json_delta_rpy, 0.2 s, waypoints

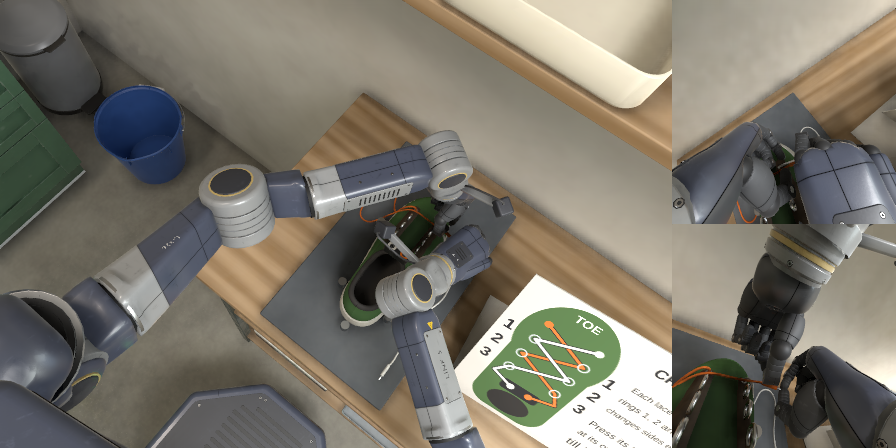R 629 -82 92, 39 -2 -92, 87 -31 38, 0, tips 17 39 106, 19 52 108, 7 44 65, -10 43 58, -22 41 53. L 635 -43 103, -39 -15 -91, -92 8 38, 5, tips 17 -33 106, 18 -61 108, 7 -43 74, -9 -40 66, -21 -39 59. Base. Camera 197 -62 1011, 32 18 -93, 62 -78 6

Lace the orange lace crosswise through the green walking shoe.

{"right": {"position": {"x": 0.0, "y": 0.2, "z": -0.2}, "thumb": {"thumb_x": 1.0, "thumb_y": 3.7, "thumb_z": -1.9}, "index": {"index_x": 0.6, "index_y": -3.4, "index_z": -2.1}, "middle": {"middle_x": 0.0, "middle_y": 0.0, "middle_z": -0.1}, "ring": {"ring_x": -0.2, "ring_y": 0.2, "ring_z": -0.2}, "little": {"little_x": 0.6, "little_y": -1.0, "little_z": 0.9}}, "left": {"position": {"x": -2.6, "y": -4.8, "z": -13.0}, "rotation": {"roll": -10.2, "pitch": 0.6, "yaw": -2.3}, "grip": 0.04, "thumb": {"thumb_x": 0.0, "thumb_y": -2.0, "thumb_z": 0.0}, "index": {"index_x": 0.0, "index_y": 2.0, "index_z": 0.0}, "middle": {"middle_x": 0.0, "middle_y": -0.1, "middle_z": 0.2}, "ring": {"ring_x": -0.1, "ring_y": 0.0, "ring_z": 0.2}, "little": {"little_x": -0.5, "little_y": -0.3, "little_z": -0.6}}, "base": {"forward": 0.4, "left": 0.7, "turn_left": 0.0}}
